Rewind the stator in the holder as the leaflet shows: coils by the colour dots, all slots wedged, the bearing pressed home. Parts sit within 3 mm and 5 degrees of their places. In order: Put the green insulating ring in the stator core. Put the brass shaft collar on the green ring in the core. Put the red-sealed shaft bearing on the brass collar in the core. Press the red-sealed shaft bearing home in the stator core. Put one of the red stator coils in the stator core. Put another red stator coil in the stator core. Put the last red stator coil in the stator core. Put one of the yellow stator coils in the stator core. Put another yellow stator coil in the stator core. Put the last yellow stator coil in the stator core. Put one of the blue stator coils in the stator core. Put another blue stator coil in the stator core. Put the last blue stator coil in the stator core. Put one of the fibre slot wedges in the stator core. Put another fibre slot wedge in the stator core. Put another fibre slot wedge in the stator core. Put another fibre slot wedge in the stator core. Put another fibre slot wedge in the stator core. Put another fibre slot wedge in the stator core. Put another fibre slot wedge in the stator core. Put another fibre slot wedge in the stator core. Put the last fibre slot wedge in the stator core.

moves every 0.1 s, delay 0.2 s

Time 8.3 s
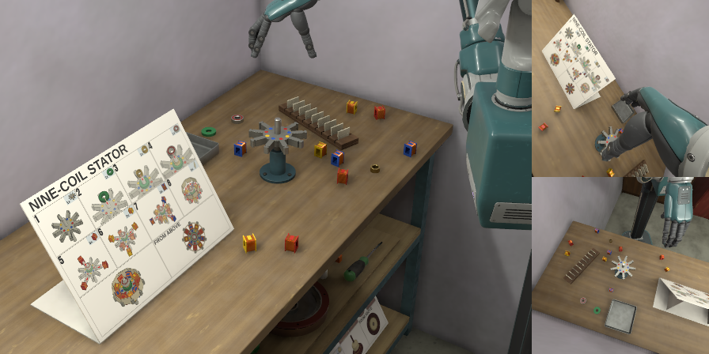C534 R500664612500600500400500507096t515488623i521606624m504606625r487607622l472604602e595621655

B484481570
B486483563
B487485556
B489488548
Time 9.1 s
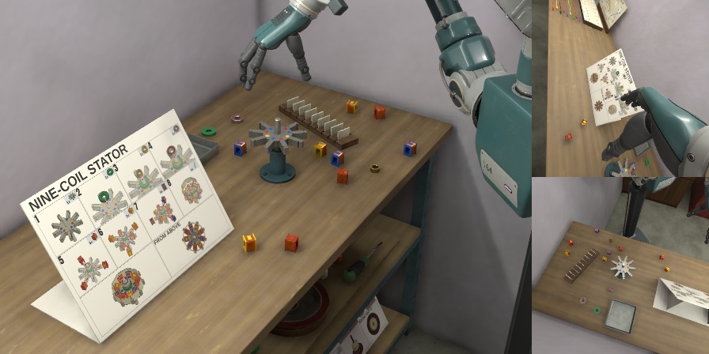C534 R497664583500600500404500474096t515488623i521606624m504606625r487607622l472604602e571621656

hold
hold
hold
hold
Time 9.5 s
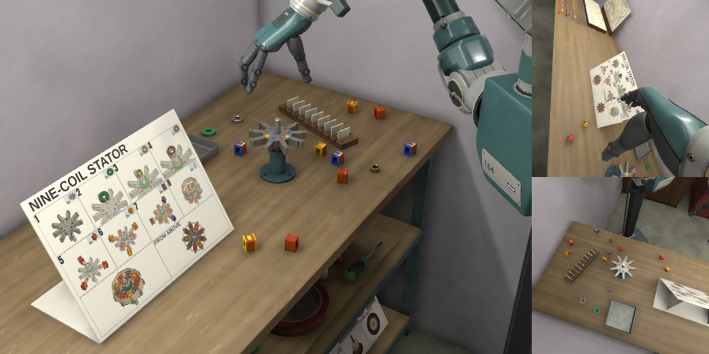C534 R497664580500600500404500470096t515488623i521606624m504606625r487607622l472604602e568621655

hold
Rm500499500
Ri498500500m500488501r500494501l500499500
Ri496500500m500457488r500467498l502482507
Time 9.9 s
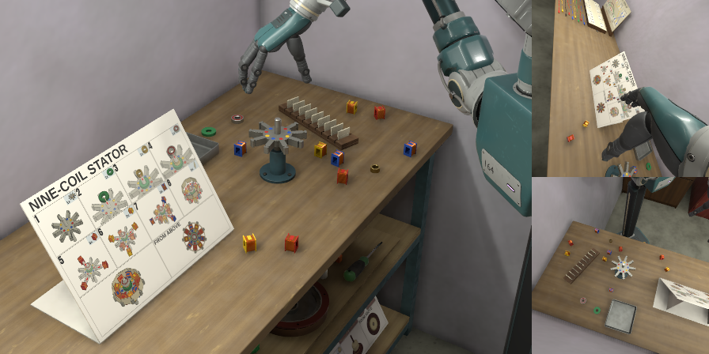C534 R497664580500600500404500470096t515488623i521606624m504606625r487607622l472604602e568622655

Ri495500500m502442464r502439474l505451500
Rm502458455r502446453l507438474
Ri498500500m502482466r504471452l505458454
Rr502493474l503487462
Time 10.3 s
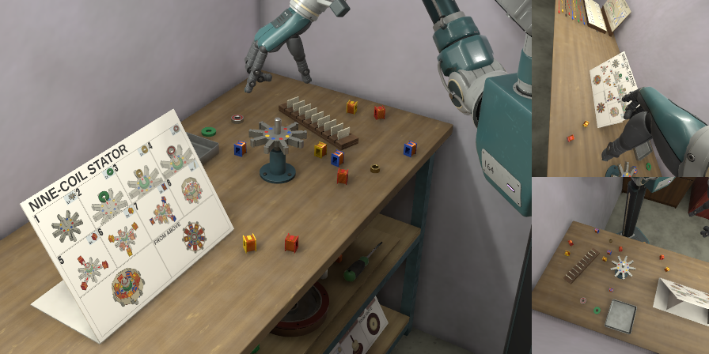C534 R497664580500600500404500470076t515488623i517605624m505552601r487554607l474567608e568622655

Rm500498493r500499492l501500483
Rr500500495l501500494
R500499503500501500500t500505501i500495501m500500497r500501496l500500496
R497499511499502500500t500510502i500490502l500500497
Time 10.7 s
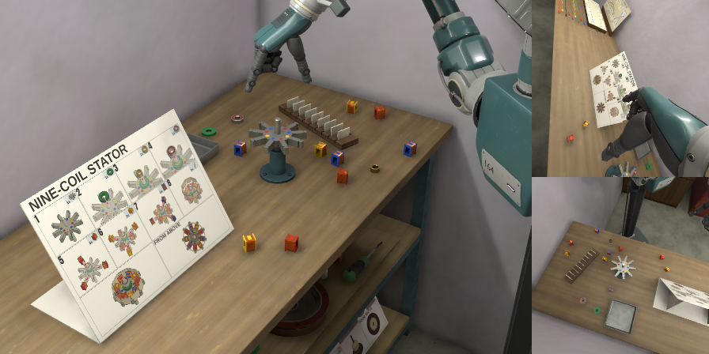C534 R497664580500600500404500470072t515488623i515605624m506544576r490539570l479539563e568622655

R492503523498504500500t500512501i500488501
R487513536497507499500t500511499i500487495
R485521544497509499500t500510494i500489491
R484525547497510499500t500511488i500489484
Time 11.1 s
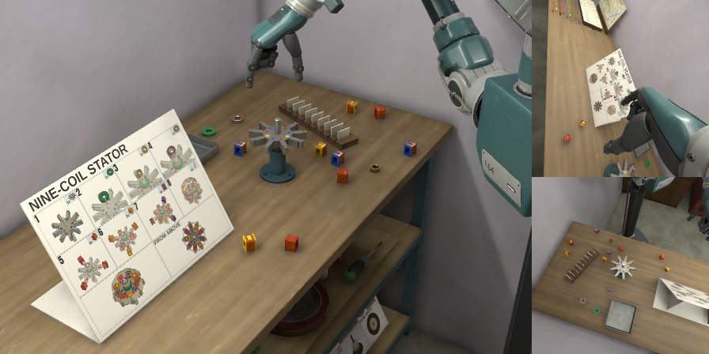C534 R494665587500600498403499474054t515499625i515593625m506544574r490540567l479539560e569624658

R484525546497510500500t500511484i499496492
R483525546497510500500t500505491i500497493
R483525546497510500500t499502497i500499499
R484526546497510500500t500505500i501493498m500500498r500500498l500500499
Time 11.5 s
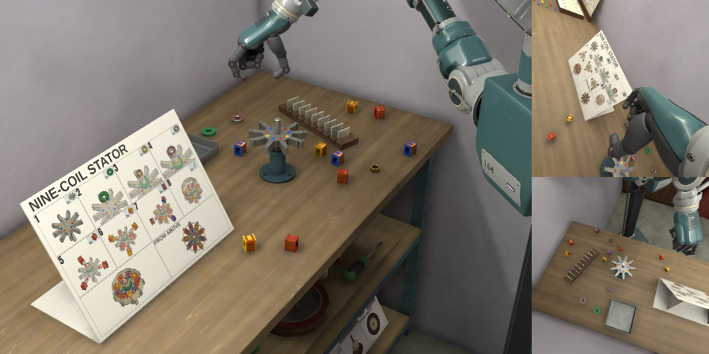C534 R487676607501600492401500488033t516514611i515581612m506544574r490540567l479539559e571637669

R484525546497510500500t500501500i500499500m501500500r500500499l501500500
R484525546497510500500t501505499i501495498m500500499r500500498l500500499
R483525547497510501500t500509498i501491497m500500497r500500497l500500497
R483525547497509501500t501511498i502489497l501500497e496560510
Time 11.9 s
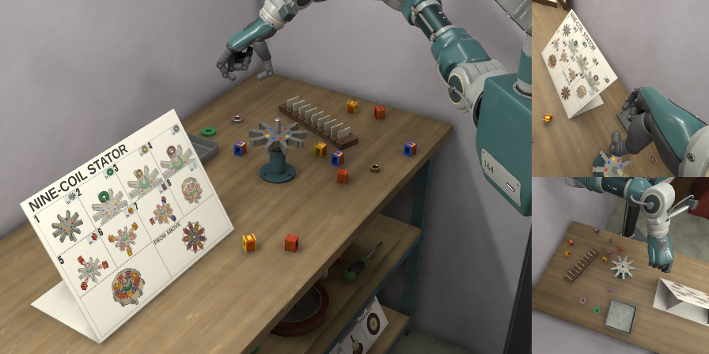C534 R480686626500599487400500503028t515517610i516577610m506544573r490540565l479539559e572653677

R483524546497509501500t500495498i499506499m500500502r500500502l500500502e488573504
R483525545497510501500r500500502l500500502e486571496
R483527545497510501500r500500502e493556494
R485529545497510501500m500500501r500500501l500500501
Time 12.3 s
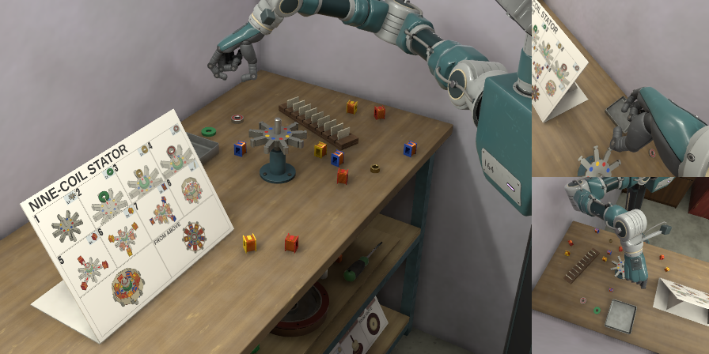C534 R472697646497598481401500516022t516521608i517573607m506544573r491540564l479539558e570677681

R486531544497510501500
R486534542497510501500
R487537540497510502500
R488540537498510502500
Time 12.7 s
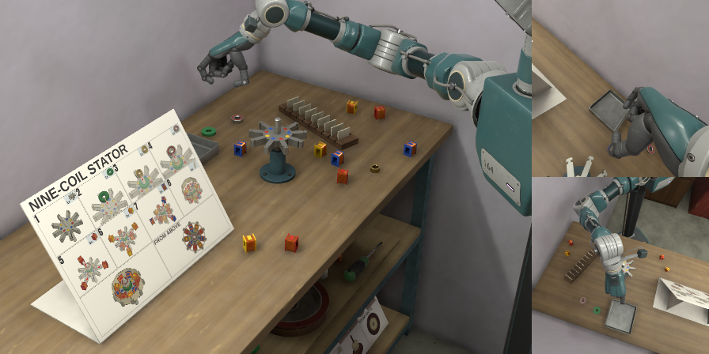C534 R465710664493597477405500530031t516515607i516578607m506544574r490540566l479539559e568695679

R489542535497511502500
R489542533497511502500
R489542533497510502500
R489542534498510503500
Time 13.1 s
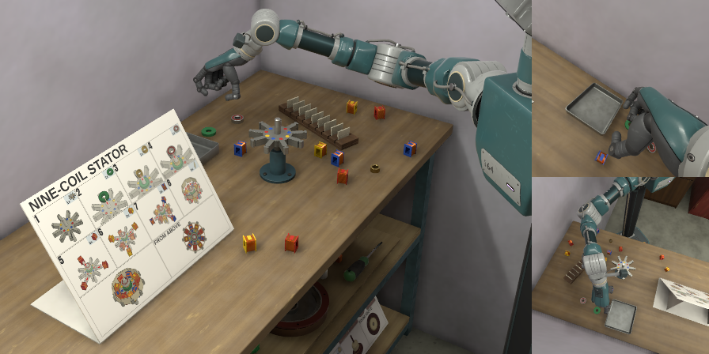C534 R460728680488595473410501544031t516515607i516578607m506544574r490540566l479539560e568703676

R489542533498510503500
R490540531498510502500
R492535525498508502500
R495528516499505502500
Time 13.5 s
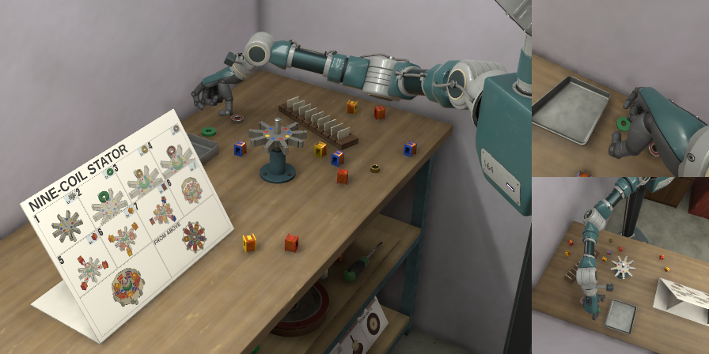C534 R454746694481594471417501556031t516515607i516578607m506544574r490540566l479539560e565710672

R499519507500503501500
R501508502
hold
hold
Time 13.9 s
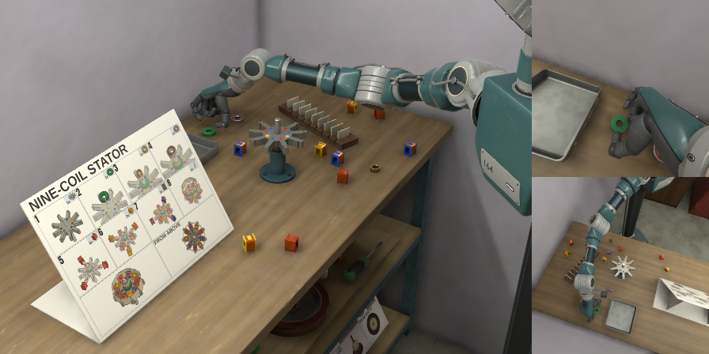C534 R452757700478593471421501561031t516515607i516578607m506544574r490540566l479539560e560714668

hold
hold
R502498499
R503497499
R503497499
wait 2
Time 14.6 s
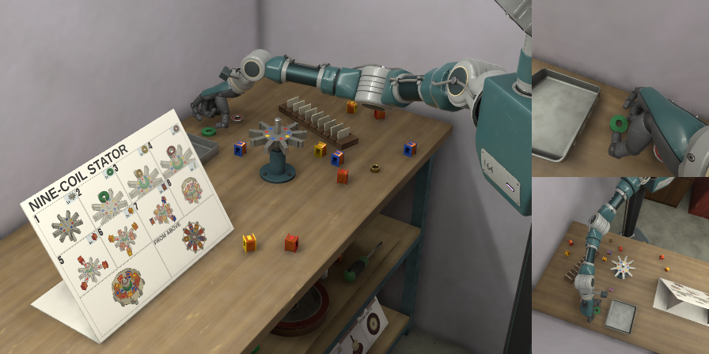C534 R452757700478593471421500561031t516515607i516578607m506544574r490540566l479539560e560714668

R502506499
R502514498t500503499i500497500
R502516498t501505499i501495500
R502512499
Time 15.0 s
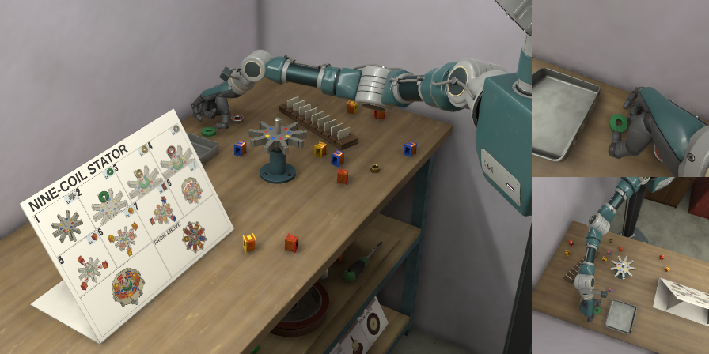C534 R452759700478593471421500561031t516515607i516578607m506544574r490540566l479539560e560714668

R502507499t501505500i501495501
Ri500496500
Ri500495500
Rt499498500i500499500
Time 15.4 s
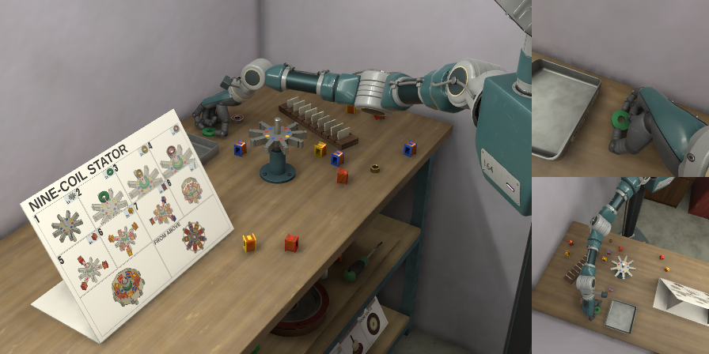C534 R452764700478593471421500561022t517521606i517572608m506544574r490540566l479539560e559716666

Rt499501499i500497499m500500498r500500498l500500498
Rm500500497r500500497l501500497
Rt501505499i501496499m500500497
Ri501495499m500500497r500500497l501501497
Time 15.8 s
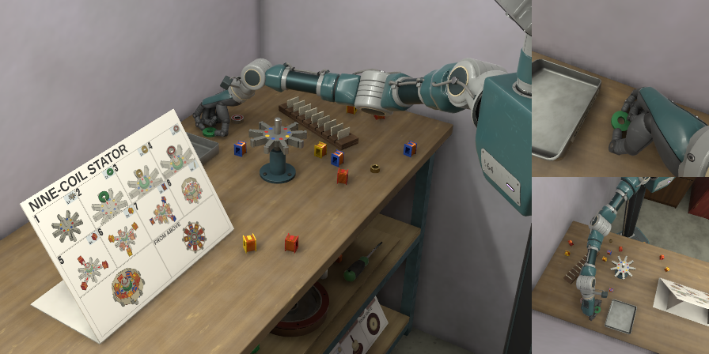C534 R452764700478593471421500561022t516521606i517571607m506544573r491540565l479539558e559716666

R502497499t500505499m500500497r500500497
R502491499m500500497l500500498
R503484499i501494498m500500497r499500497l500500498
R503478499
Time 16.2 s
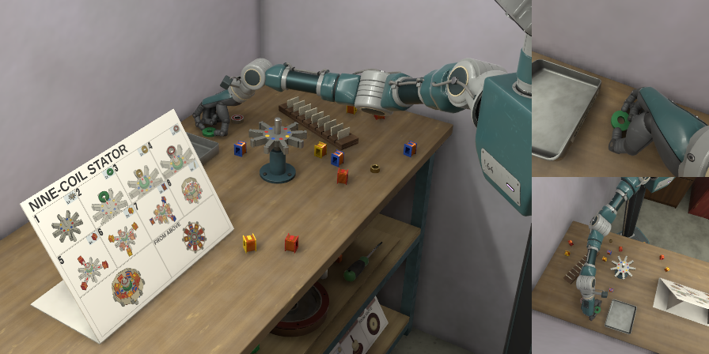C534 R452763700478593471421500561021t517521607i517571608m506544569r491540561l479540555e559716666

R503477499m500500497r500501497l500501498
R502484499
Rm500500497r500501498l500501498
Rt500504498i500495498m500501498r499501499
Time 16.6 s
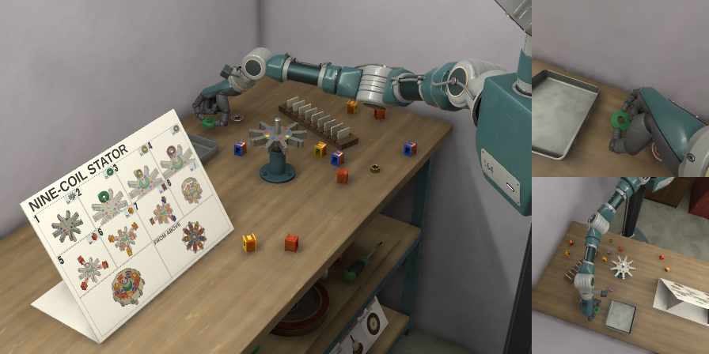C534 R453755700478593471421500561021t517521607i517571608m506544566r490540558l479540553e561714668

Rt500502499i500497499m500501500r499502500l500501500
Rm500500502r500501501l500500502
Rm500499503r500500502
Rr500499502l501499502
